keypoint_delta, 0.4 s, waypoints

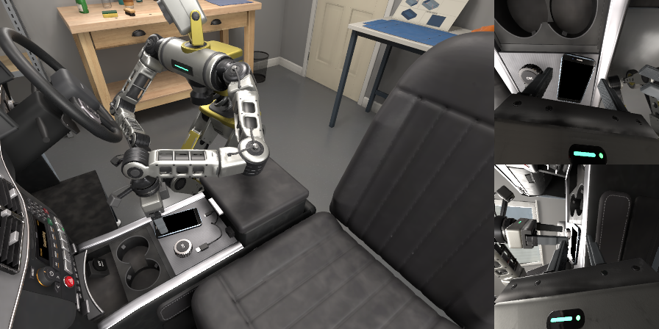R -314 646 621, 31 29 -91, -40 90 15, 35. L -240 637 511, 8 100 4, -37 0 93, 86. Base. Camera 751, 1 65 76, 100 -2 0

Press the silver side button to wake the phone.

R500500500 L500537501497500499499499500 B500500500
